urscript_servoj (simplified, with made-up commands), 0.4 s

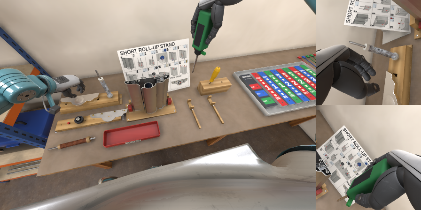R joints 94 61 -59 116 80 -87 35, 471 -253 427, 0 0 -100, 95 31 0, 36, tips 14 20 124, 24 71 125, 7 71 125. L joints 65 60 -69 113 46 -55 11, 528 258 216, 27 24 -93, -75 66 -5, 16, tips 15 -31 125, 24 -62 125, 6 -62 125. Torso joints 360. Base. Camera 119 -17 623, 53 -13 -84, -24 -97 0
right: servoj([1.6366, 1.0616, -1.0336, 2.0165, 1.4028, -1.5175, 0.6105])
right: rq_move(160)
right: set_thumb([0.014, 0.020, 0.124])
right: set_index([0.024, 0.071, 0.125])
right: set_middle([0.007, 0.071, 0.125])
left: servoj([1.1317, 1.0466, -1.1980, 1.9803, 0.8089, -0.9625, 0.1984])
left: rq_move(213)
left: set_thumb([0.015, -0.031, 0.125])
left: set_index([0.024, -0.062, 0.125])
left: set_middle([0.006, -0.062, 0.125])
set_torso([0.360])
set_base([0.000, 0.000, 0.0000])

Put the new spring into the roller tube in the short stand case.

right: servoj([1.6384, 1.0606, -1.0326, 2.0159, 1.4043, -1.5193, 0.6107])
right: rq_move(200)
right: set_thumb([0.018, 0.051, 0.115])
right: set_index([0.022, 0.055, 0.121])
right: set_middle([0.006, 0.055, 0.119])
left: servoj([1.2744, 0.8617, -1.2153, 1.9620, 0.7491, -1.0885, 0.0356])
left: set_thumb([0.015, -0.031, 0.124])
left: set_index([0.024, -0.063, 0.125])
set_base([0.000, 0.000, 0.0002])
